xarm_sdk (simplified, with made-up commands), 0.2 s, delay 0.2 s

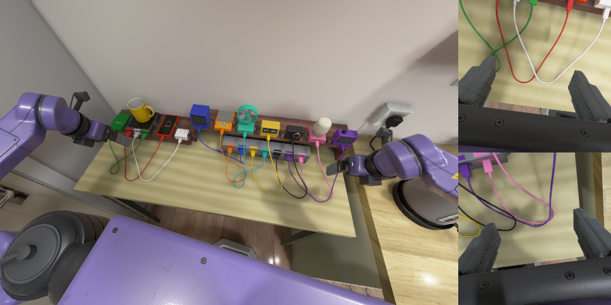R 450 -271 186, 30 4 -95, 12 -99 0, 94. L 348 500 206, 34 4 -94, 12 -99 0, 94. Base. Head 16 57. Camera 117 19 679, 52 15 -84, 28 -96 0
right.set_servo_cartesian([450.2, -271.2, 185.9, -180.0, -17.4, 6.8])
right.set_gripper_position(850)
left.set_servo_cartesian([348.0, 500.0, 206.3, 179.7, -19.9, 6.8])
left.set_gripper_position(850)
base.move(0.0, 0.0, 0.0)
head.move(16.0, 57.2)

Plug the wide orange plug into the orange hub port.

finish()
